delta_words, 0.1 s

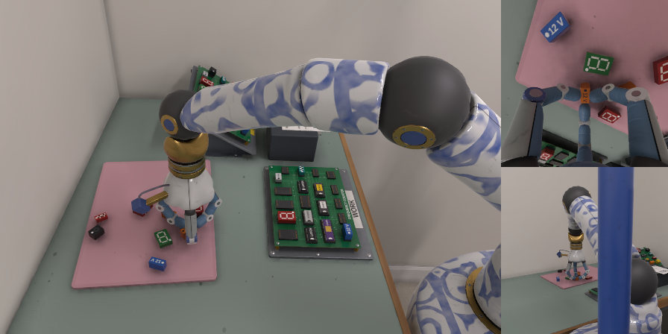R -80 575 513, 0 100 -1, -17 1 98, 16, tips 0 -14 134, 13 9 131, -16 9 133. Base. Camera 594, 4 63 78, 100 -6 0

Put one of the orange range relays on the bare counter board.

R up 7 close 15t500503498i498497498m500500500 B500500500
